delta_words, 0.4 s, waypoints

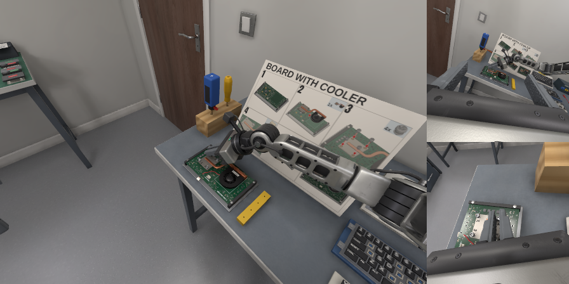R -10 462 418, -68 64 36, 47 0 88, 8. L -305 237 120, 67 7 74, 74 -18 -65, 110. Base. Head -10 45. Camera 506, 0 71 71, 100 0 0

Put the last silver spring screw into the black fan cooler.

R down 2 tipaway 0 open 15 L right 0 B500500500 E499500
